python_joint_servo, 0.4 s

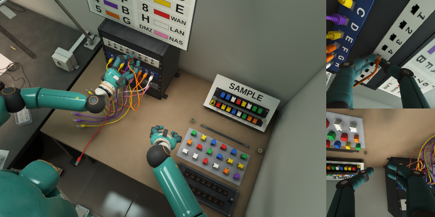R joints 60 83 -54 124 57 -56 -38, 507 -270 196, 62 15 -77, -23 97 0, 31, tips 0 -25 146, 12 23 146, -12 23 146. L joints 73 23 -64 82 -26 -65 -58, 687 -15 295, 100 -7 6, -1 53 85, 9, tips 0 2 143, 12 -15 142, -12 -33 146. Torso joints 481. Base. Camera 160 -395 1171, 40 17 -90, 46 -89 3
right.servo_j([1.049, 1.451, -0.949, 2.158, 1.001, -0.980, -0.661])
right.gripper.move(0.031)
right.move_thumb(0.000, -0.025, 0.146)
right.move_index(0.012, 0.023, 0.146)
right.move_middle(-0.012, 0.023, 0.146)
left.servo_j([1.275, 0.408, -1.123, 1.438, -0.457, -1.142, -1.004])
left.gripper.move(0.009)
left.move_thumb(0.000, 0.002, 0.143)
left.move_index(0.012, -0.015, 0.142)
left.move_middle(-0.012, -0.033, 0.146)
torso.move(0.481)
base.move(0.000, 0.000, 0.000)

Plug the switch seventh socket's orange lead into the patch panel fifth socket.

right.servo_j([1.050, 1.454, -0.948, 2.162, 1.001, -0.981, -0.658])
right.gripper.move(0.030)
right.move_thumb(0.000, -0.025, 0.145)
right.move_index(0.012, 0.024, 0.146)
left.servo_j([1.276, 0.420, -1.143, 1.483, -0.461, -1.189, -1.001])
left.gripper.move(0.000)
left.move_thumb(0.000, -0.014, 0.135)
left.move_index(0.012, 0.012, 0.130)
left.move_middle(-0.012, -0.032, 0.146)
base.move(0.001, 0.000, 0.000)
